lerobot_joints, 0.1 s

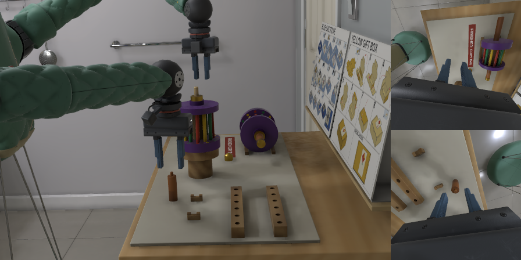R joints 92 70 -98 125 -94 85 -20, 613 -359 104, 0 -1 -100, -96 26 0, 41. L joints 124 34 -124 110 -67 70 -50, 720 110 241, 0 0 -100, 92 -39 0, 25. Torso joints 615. Camera 646 -1591 509, 2 97 -26, 100 -4 -5
{"right_j1.pos": 91.7, "right_j2.pos": 70.4, "right_j3.pos": -97.7, "right_j4.pos": 124.9, "right_j5.pos": -93.6, "right_j6.pos": 84.8, "right_j7.pos": -20.1, "right_grip.pos": 37, "left_j1.pos": 124.5, "left_j2.pos": 34.3, "left_j3.pos": -123.7, "left_j4.pos": 110.0, "left_j5.pos": -67.0, "left_j6.pos": 69.6, "left_j7.pos": -49.9, "left_grip.pos": 23, "t1.pos": 615.5}

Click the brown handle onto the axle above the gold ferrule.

{"right_j1.pos": 91.1, "right_j2.pos": 70.3, "right_j3.pos": -97.9, "right_j4.pos": 124.8, "right_j5.pos": -94.2, "right_j6.pos": 84.3, "right_j7.pos": -20.1, "right_grip.pos": 37, "left_j1.pos": 124.5, "left_j2.pos": 34.3, "left_j3.pos": -123.7, "left_j4.pos": 110.0, "left_j5.pos": -67.0, "left_j6.pos": 69.6, "left_j7.pos": -49.9, "left_grip.pos": 23, "t1.pos": 615.4}
